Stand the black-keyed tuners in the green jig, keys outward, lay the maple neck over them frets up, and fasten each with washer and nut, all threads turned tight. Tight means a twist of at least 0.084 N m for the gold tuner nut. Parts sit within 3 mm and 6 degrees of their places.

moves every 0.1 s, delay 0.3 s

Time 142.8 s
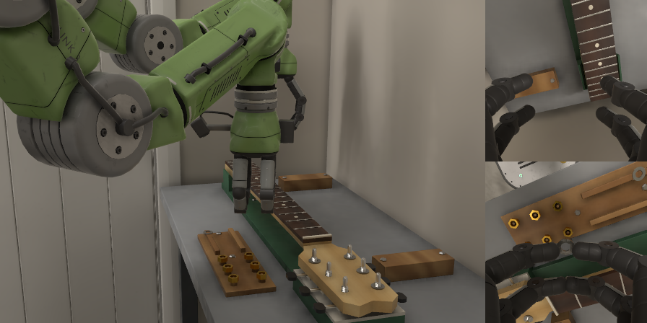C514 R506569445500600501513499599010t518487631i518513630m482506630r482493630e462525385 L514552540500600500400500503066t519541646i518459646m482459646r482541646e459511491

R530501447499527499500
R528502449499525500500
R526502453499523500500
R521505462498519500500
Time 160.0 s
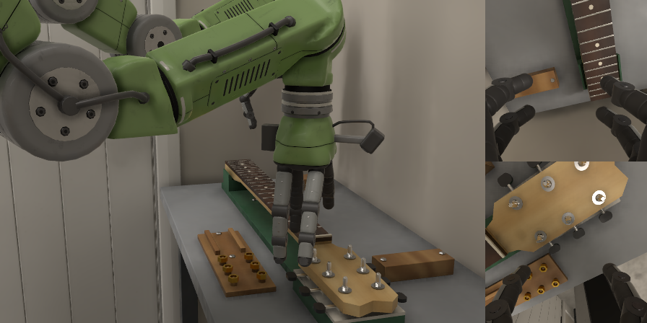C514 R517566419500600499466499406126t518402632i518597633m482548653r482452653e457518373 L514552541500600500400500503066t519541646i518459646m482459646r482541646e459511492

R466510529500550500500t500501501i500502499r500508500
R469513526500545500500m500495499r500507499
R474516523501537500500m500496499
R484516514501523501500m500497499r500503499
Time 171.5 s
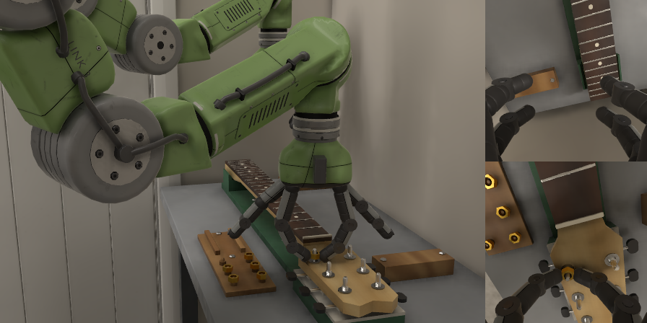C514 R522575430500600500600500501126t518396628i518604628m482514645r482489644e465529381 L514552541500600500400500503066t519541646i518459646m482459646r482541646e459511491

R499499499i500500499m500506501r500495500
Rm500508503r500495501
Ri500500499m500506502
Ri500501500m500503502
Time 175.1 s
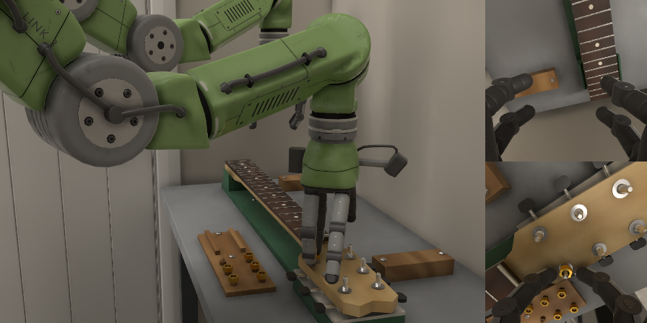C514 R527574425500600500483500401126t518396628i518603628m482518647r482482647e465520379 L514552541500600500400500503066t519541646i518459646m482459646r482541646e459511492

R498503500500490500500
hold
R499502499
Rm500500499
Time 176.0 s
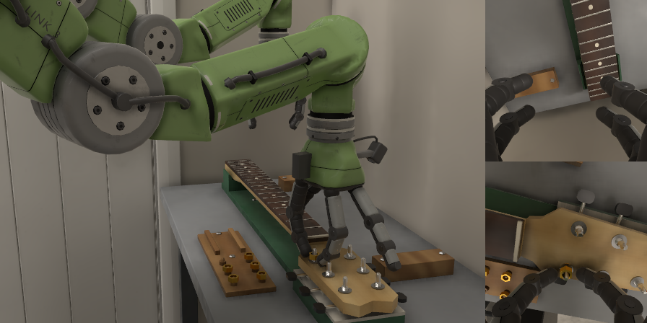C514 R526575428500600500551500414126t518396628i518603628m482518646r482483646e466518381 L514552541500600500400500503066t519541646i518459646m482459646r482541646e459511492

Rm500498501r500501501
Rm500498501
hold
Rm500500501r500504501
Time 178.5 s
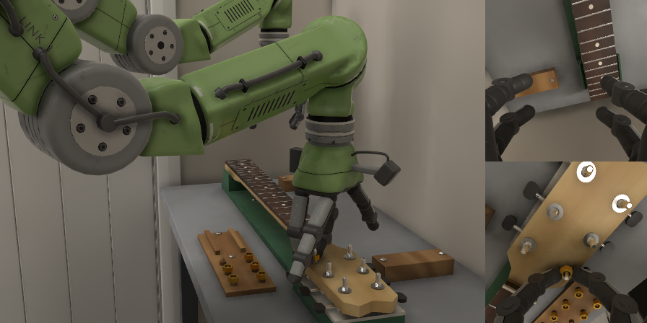C514 R526575423500600500432500427126t518396628i518603628m482513646r482488645e463522378 L514552541500600500400500503066t519541646i518459646m482459646r482541646e459511491

R491499500500557500500
R491499502500557501500
R492500503500557501500
R493500504500557500500
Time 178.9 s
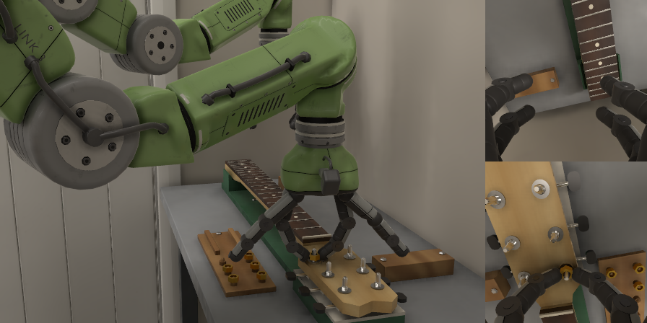C514 R522575421501600500400501505126t518396628i518603628m482513646r482488645e460525376 L514552541500600500400500503066t519541646i518459646m482459646r482541646e459511492

R494499506500557500500
R496499507500557500500
R498500508500557500500
R500500508500556500500
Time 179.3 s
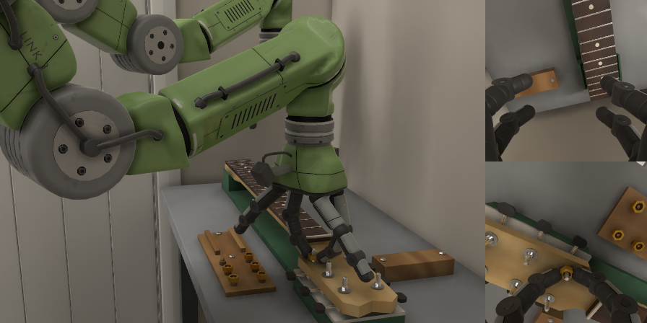C514 R519575423500600500439500579126t518396628i518603628m482513646r482488645e460527376 L514552541500600500400500503066t519541646i518459646m482459646r482541646e459511492

R501499507501556500500
R503499506501557500500
R505499505500557500500
R506499504500557500500
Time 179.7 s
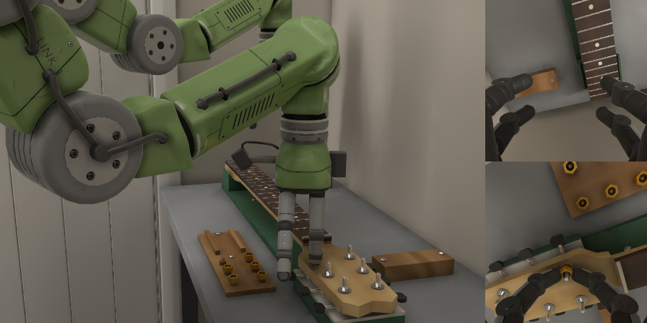C514 R518575427500600499521501598126t518396628i518603628m482513646r482488646e461528378 L514552541500600500400500503066t519541646i518459646m482459646r482541646e459511491

R507499503500557499500
R507499501500553499500
R504500500500533500500
R501500499500512500500
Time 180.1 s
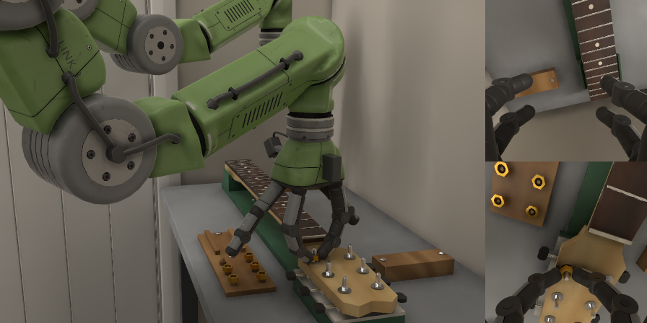C514 R521575429499600500588501547126t518396628i518603628m482513646r482488645e464529380 L514552541500600500400500503066t519541646i518459646m482459646r482541646e459511492

hold
R499499499
hold
Rm500504500r500496500
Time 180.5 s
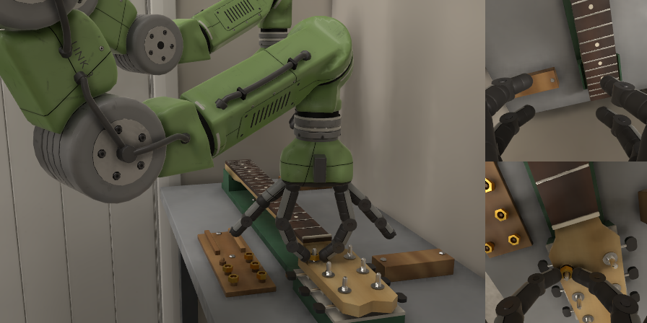C514 R523575430500600499600500497126t518396628i518603628m482513646r482488645e466529381 L514552541500600500400500503066t519541646i518459646m482459646r482541646e459511491

Rm500503499r500497499
Rm500503499r500497499
Rm500504500r500496500
Rm500503501r500497501
Rm500502501
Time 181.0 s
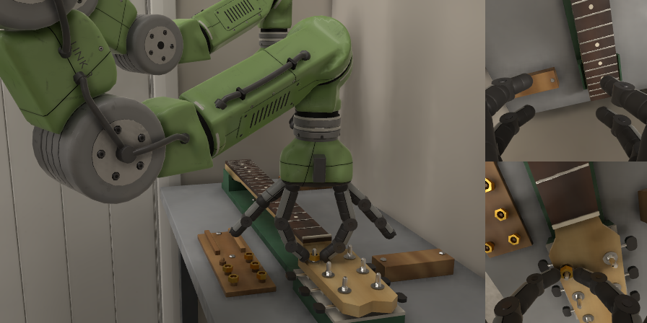C514 R523575430500600499600500497126t518396628i518603628m482515645r482486645e465529381 L514552541500600500400500503066t519541646i518459646m482459646r482541646e459511492

Rm500500501r500499501
hold
Rr500500501
hold
R499500499m500499501
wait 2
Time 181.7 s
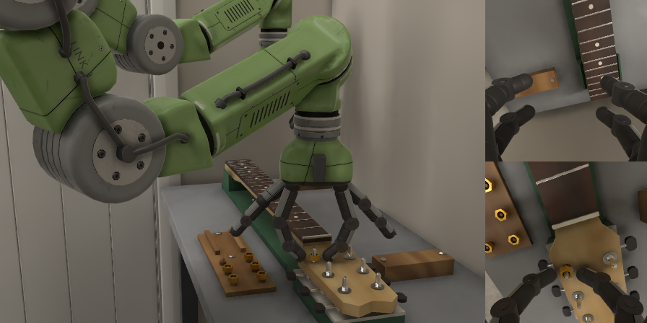C514 R523575430500600499600500497126t518396628i518603628m482518646r482482647e465529381 L514552541500600500400500503066t519541646i518459646m482459646r482541646e459511491

R497499498501488500500
R495497498501475500500
R494497497500461500500
R493498496500450500500m500501499
R492500495500446500500
R493500494500445500500
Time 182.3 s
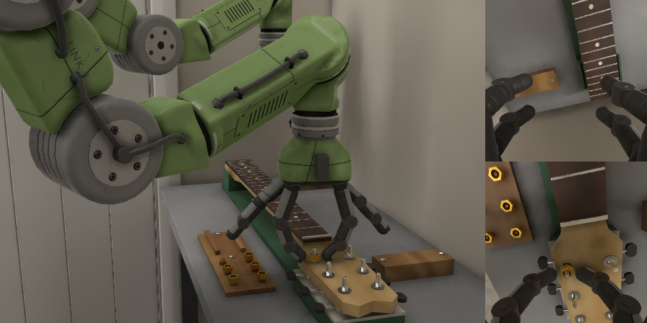C514 R522574430500600500599500515126t518396628i518603628m482517647r482482647e465529381 L514552541500600500400500503066t519541646i518459646m482459646r482541646e459511492

R495499492500445500500
R497499491500445500500
R498500491500445500500
R500500491499445500500e497493496
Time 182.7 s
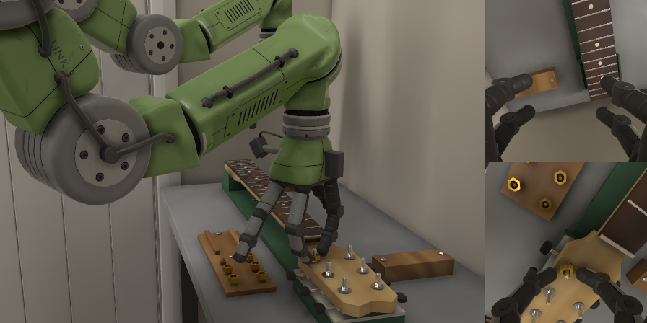C514 R519574428500600500558500581126t518396628i518603628m482518646r482482647e462529378 L514552541500600500400500503066t519541646i518459646m482459646r482541646e459511492

R501500491499445500500
R503500492500445500500
R504500493500445500500
R505499494500445500500
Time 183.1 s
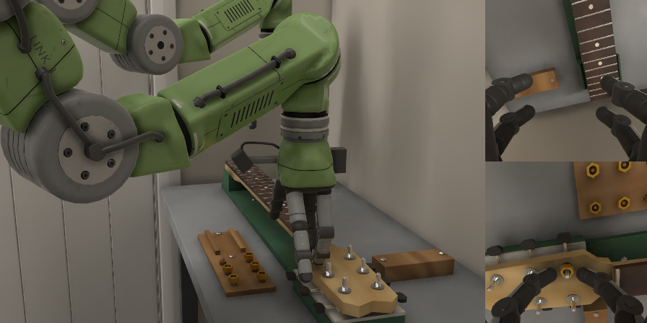C514 R518574424500600500478500597126t518396628i518603628m482518646r482482647e460527376 L514552541500600500400500503066t519541646i518459646m482459646r482541646e459511491

R506499495500445500500
R507499497500445500500
R507500499500444500500
R507500500500444500500
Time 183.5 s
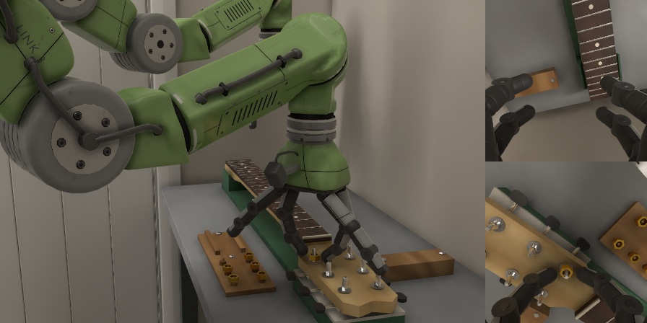C514 R520574422500600500418500557126t518396628i518603628m482518646r482482647e460525376 L514552541500600500400500503066t519541646i518459646m482459646r482541646e459511491

R507499502501445500500
R506499503501445499500
R505499505501445499500
R504499506500445500500
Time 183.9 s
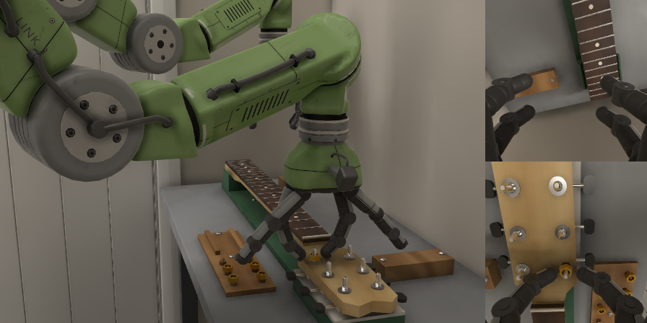C514 R524574421499600500406499466126t518396628i518603628m482518646r482482647e462522377 L514552541500600500400500503066t519541646i518459646m482459646r482541646e459511491

R502499506500445500500
R500499507501445499500
R498499507501445500500
R498500506500449500500
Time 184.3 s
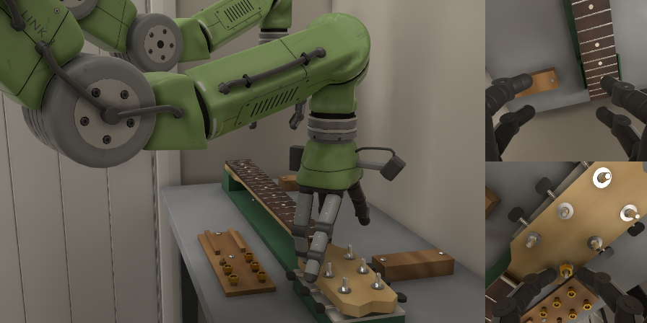C514 R527574424499600500463500407126t518396628i518603628m482518646r482482647e465520379 L514552541500600500400500503066t519541646i518459646m482459646r482541646e458511491

R498502503500468500500
R498503500
R499502499
hold
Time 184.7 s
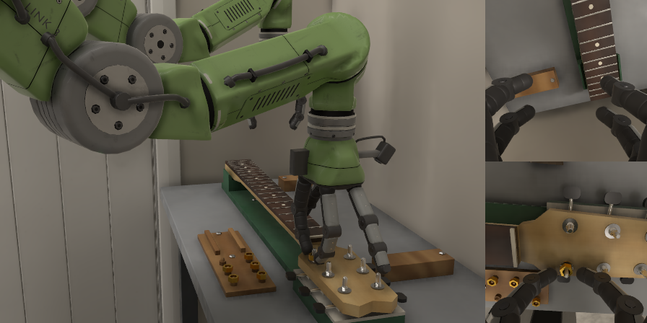C514 R527574427499600500543500410126t518396628i518603628m482518646r482482647e466517380 L514552541500600500400500503066t519541646i518459646m482459646r482541646e458511491

hold
Rm500492497
Rr500504501
Rm500492497r500508497
Rm500492497
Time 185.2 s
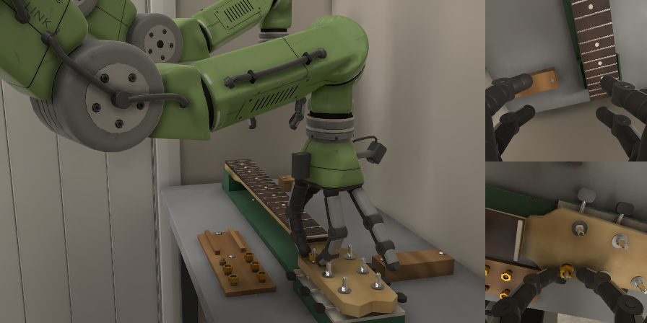C514 R526575428499600500551500414126t518396628i518603628m482518646r482482646e466517380 L514552541500600500400500503066t519541646i518459646m482459646r482541646e459511491

hold
Rm500493497r500503499
Rr500504499
hold
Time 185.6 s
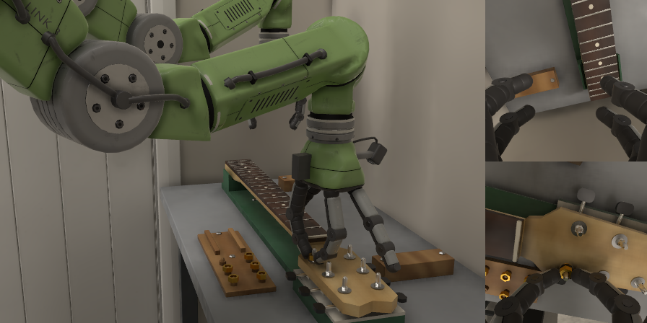C514 R526575428499600500551500414126t518396628i518603628m482512644r482487645e466517380 L514552541500600500400500503066t519541646i518459646m482459646r482541646e459511491

hold
R500500498500508500500
R500500497500518500500
R500500495500529499500
R501500494500539499500
R499500492500548500500
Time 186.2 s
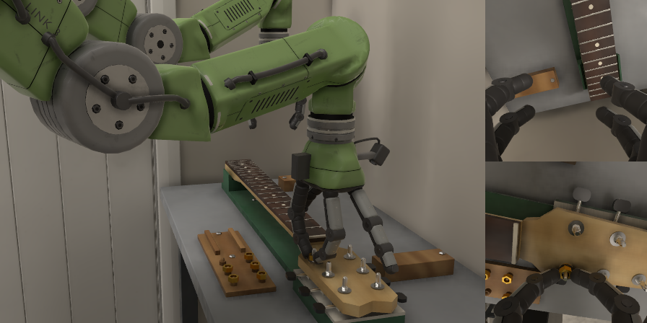C514 R526575427499600500543500410126t518396628i518603628m482512644r482486645e466517380 L514552541500600500400500503066t519541646i518459646m482459646r482541646e458511491

R498500491500554500500
R497500492500557500500
R495500492500557500500
R494500493500557500500
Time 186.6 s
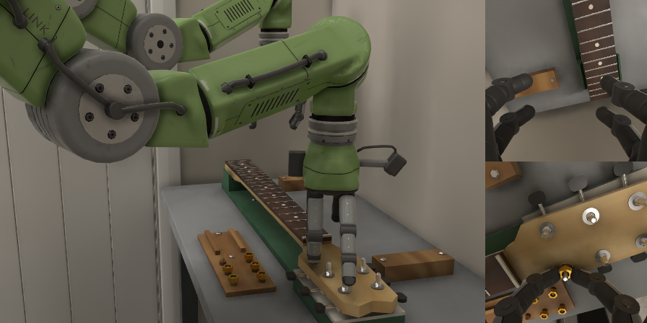C514 R527575424500600500481500402126t518396628i518603628m482512644r482486645e465519379 L514552541500600500400500503066t519541646i518459646m482459646r482541646e459511491

R493500495499557500500
R492500497499557500500
R491500498500557500500
R491500500500557500500
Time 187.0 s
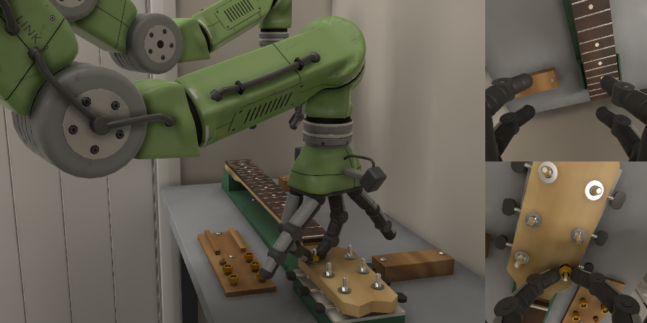C514 R525575422500600501413500452126t518396628i518603628m482512644r482486645e462522377 L514552541500600500400500503066t519541646i518459646m482459646r482541646e459511491

R492500501500557500500
R493500503500557500500
R493500504500557501500
R495500505500557501500
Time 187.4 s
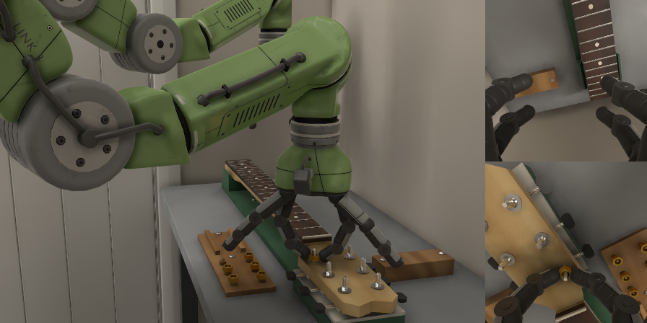C514 R521575422501600500407500536126t518396628i518603628m482512644r482486645e460525376 L514552541500600500400500503066t519541646i518459646m482459646r482541646e459511491

R496500506500557500500
R498500507500557500500
R500500507500557500500
R501500506500557500500
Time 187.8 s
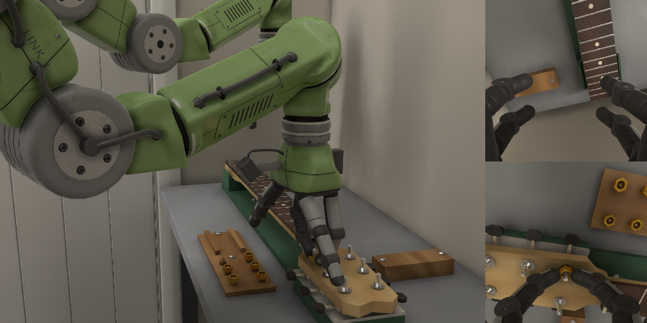C514 R519575424500600500467500595126t518396628i518603628m482512644r482487645e460526376 L514552541500600500400500503066t519541646i518459646m482459646r482541646e459511491

R503500506501557500500
R504499505501557500500
R505499504501557500500
R507500502500557500500
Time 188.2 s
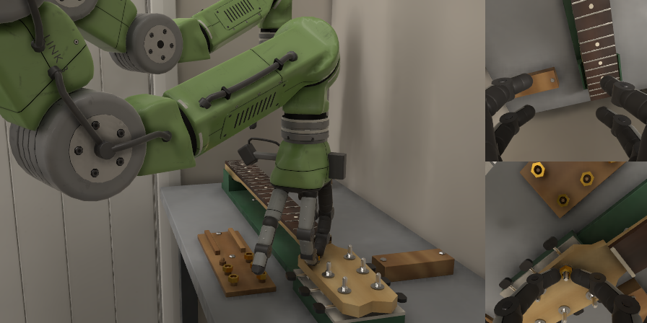C514 R519575428500600499551501586126t518396628i518603628m482512644r482487645e462528378 L514552541500600500400500503066t519541646i518459646m482459646r482541646e459511491

R506500500500553500500
R503500500500533500500
hold
R499499499
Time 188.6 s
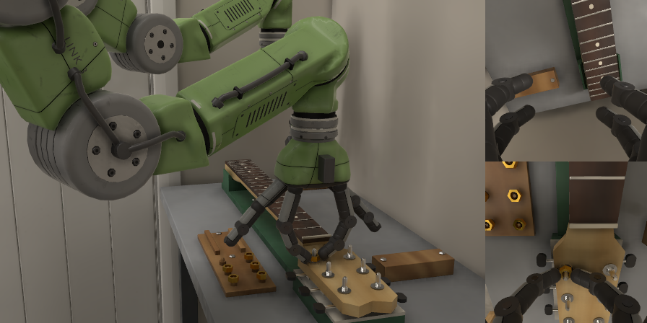C514 R522575430500600499599501517126t518396628i518603628m482512644r482487645e465528380 L514552541500600500400500503066t519541646i518459646m482459646r482541646e458511491

R499499499501500499500
hold
hold
R499500499m500503499r500496499
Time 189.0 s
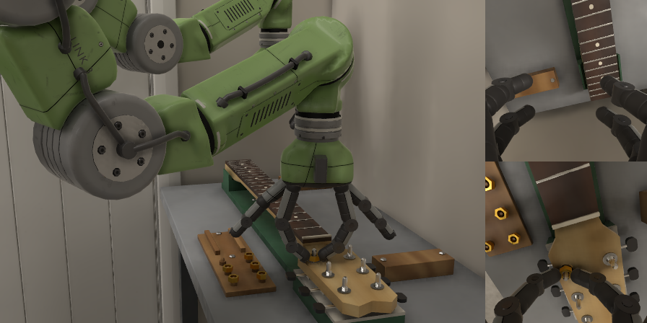C514 R523575430499600499600501498126t518396628i518603628m482512644r482487645e466528381 L514552541500600500400500503066t519541646i518459646m482459646r482541646e458511491

hold
Rm500503499
Rm500504499r500496500
Rm500504502r500498501
Rm500501501r500500501
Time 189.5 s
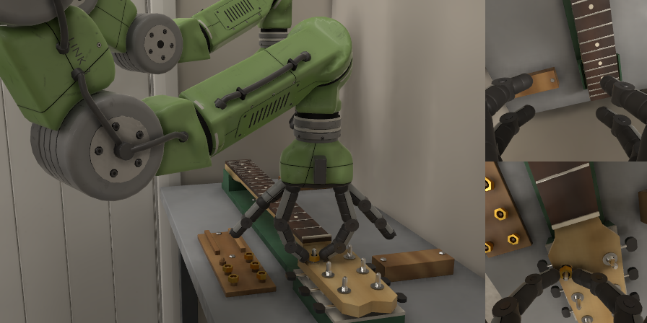C514 R523575430500600500600500498126t518396628i518603628m482514643r482485645e465528381 L514552541500600500400500503066t519541646i518459646m482459646r482541646e458511491

Rm500498501r500501501
Rm500498501r500501501
Rr500500501
hold
Rm500501502
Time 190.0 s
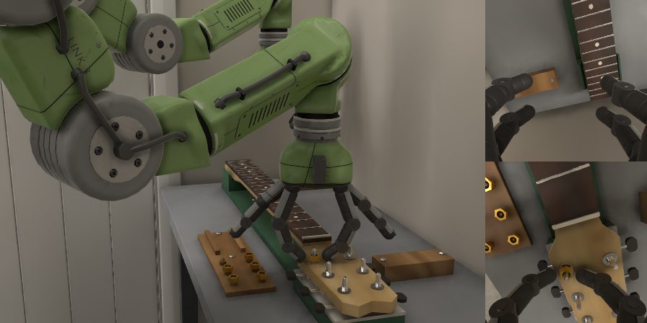C514 R523575430500600500600500498126t518397628i518603628m482516644r482482646e465528381 L514552541500600500400500503066t519541646i518459646m482459646r482541646e458511491

hold
R499499499500498500500
R497498498500489500500m500503501
R496496498500477500500m500504502
R494496498500463500500m500503501
R493498496500452500500m500501500
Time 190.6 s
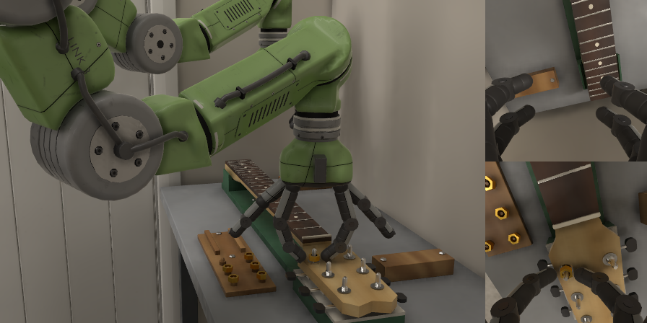C514 R523575430500600500600500499126t518396628i518603628m482516646r482482646e465528381 L514552541500600500400500503066t519541646i518459646m482459646r482541646e458511491

R493500494500447500500m500499499
R493500494500446500500
R495500493500447500500m500499500
R496500492500447500500
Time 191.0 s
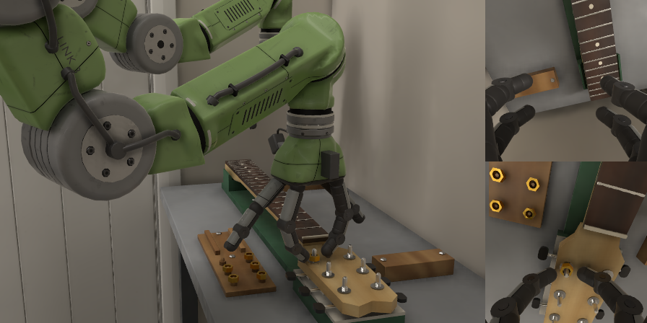C514 R520574429500600500581500558126t518396628i518603628m482519647r482482646e463528380 L514552541500600500400500503066t519541646i518459646m482459646r482541646e459511491

R498500491500447500500
R499499491500447500500
R501499491500447500500
R502500492499447500500
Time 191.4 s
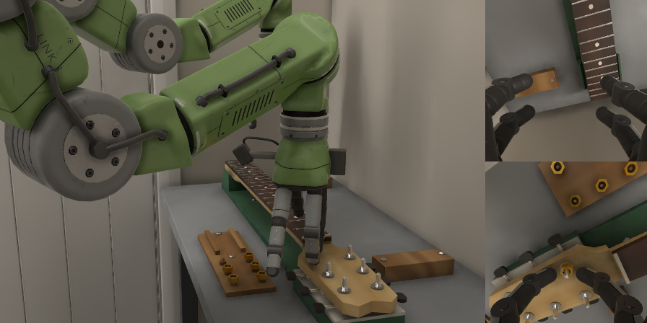C514 R518574426500600500513500599126t518396628i518603628m482518647r482482646e461527377 L514552541500600500400500503066t519541646i518459646m482459646r482541646e459511491

R503500493499446500500
R505499494500446500500
R506500495500447500500
R507499496500447500500e503491501
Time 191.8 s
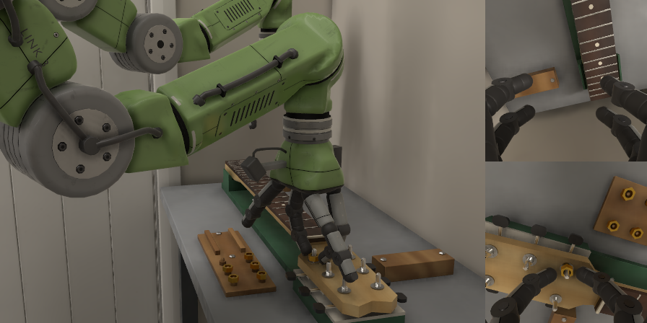C514 R519574423500600500445500584126t518396628i518603628m482518647r482482646e460526376 L514552541500600500400500503066t519541646i518459646m482459646r482541646e459511491

R507499498500447500500
R506500499501447500500
R506500501501447500500
R506499502500447499500
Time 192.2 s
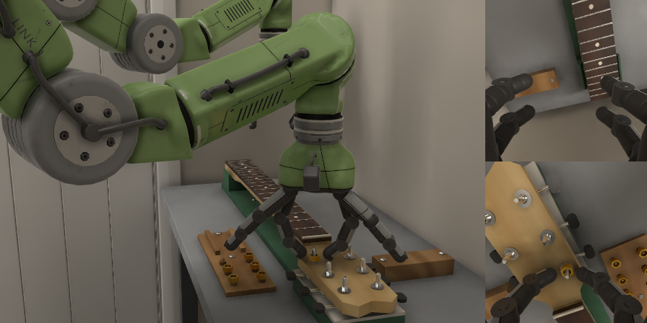C514 R522574421500600500400500507126t518396628i518603628m482518647r482482646e461523376 L514552541500600500400500503066t519541646i518459646m482459646r482541646e459511491

R506499504500446499500
R504500504500450500500
R502501503500469500500
R500503500
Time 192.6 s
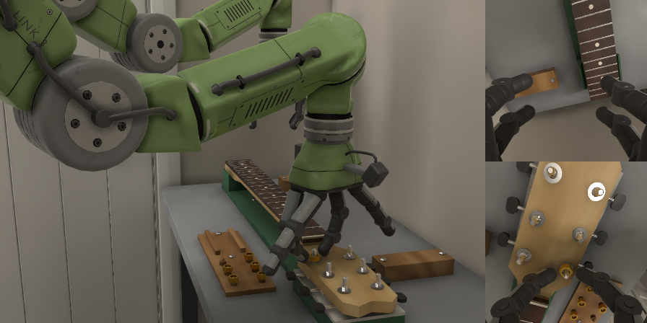C514 R525574422500600500426500432126t518396628i518603628m482518647r482482646e463521377 L514552541500600500400500503066t519541646i518459646m482459646r482541646e459511491

hold
hold
Rm500496500r500503501
Rm500492497r500508497
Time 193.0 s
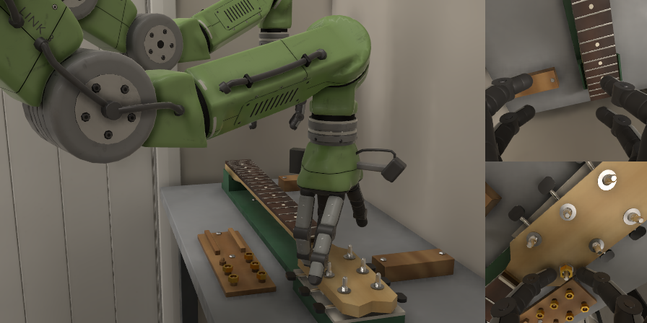C514 R526575424500600500457500410126t518396628i518603628m482518647r482482646e464519379 L514552541500600500400500503066t519541646i518459646m482459646r482541646e459511491

hold
hold
hold
hold
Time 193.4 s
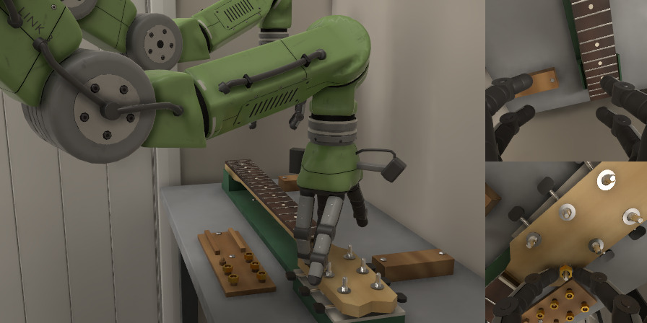C514 R526575423500600500456500410126t518396628i518603628m482513645r482486646e464519378 L514552541500600500400500503066t519541646i518459646m482459646r482541646e459511491

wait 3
R499500498501507500500
R498500497501517500500
R497499496500527500500
R495499495500536500500
